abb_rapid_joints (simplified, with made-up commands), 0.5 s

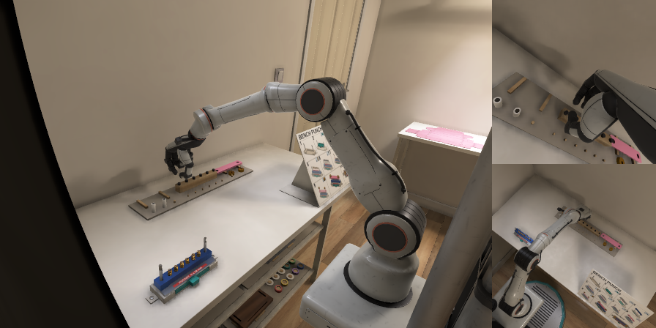R joints -3 36 79 -12 32 -3, 823 57 875, 0 0 -100, 100 1 0, 7, tips 24 46 155, 25 87 157, 9 61 106, -14 57 94, -30 56 85. Torso joints 423. Base. Camera -19 693 1406, 57 -71 -41, -76 -65 7
MoveAbsJ [-3.1,36.3,78.7,-11.8,32.3,-3.2], v10, fine, tool0;
g_MoveTo 7.2;
Set_thumb [24.4,45.7,155.1];
Set_index [25.2,87.2,156.5];
Set_middle [9.1,61.3,105.8];
Set_ring [-13.9,57.0,93.8];
Set_little [-30.3,55.6,84.6];
Set_torso [423.1];
Set_base [0.0,0.0,0.0];

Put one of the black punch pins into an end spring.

MoveAbsJ [-3.1,38.3,80.3,-11.1,28.2,-1.5], v80, fine, tool0;
g_MoveTo 6.8;
Set_thumb [24.5,46.0,154.3];
Set_index [25.3,86.8,156.7];
Set_middle [9.0,61.4,106.0];
Set_ring [-14.1,57.1,93.7];
Set_little [-30.0,55.7,84.7];
Set_base [0.0,-0.1,0.0];
